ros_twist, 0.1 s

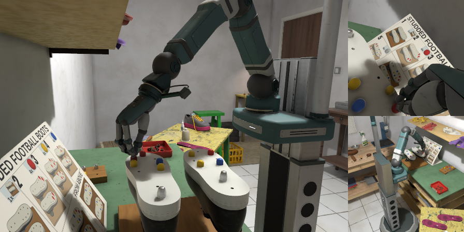R 590 283 207, 1 0 -100, 89 45 1, 0, tips 15 44 124, 23 53 125, 7 52 124. Base. Camera 638 882 409, -24 -95 -19, -97 24 1

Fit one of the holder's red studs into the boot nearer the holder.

twist: {linear: {x: 0.000, y: -0.001, z: 0.079}, angular: {x: 0.00, y: 0.00, z: 0.00}}
gripper: {position: 0.000}
thumb: {thumb_x: 0.000, thumb_y: 0.000, thumb_z: 0.000}
index: {index_x: 0.000, index_y: 0.000, index_z: 0.000}
middle: {middle_x: 0.000, middle_y: 0.000, middle_z: 0.000}
cmd_vel: {linear: {x: 0.000, y: 0.000}, angular: {z: 0.00}}
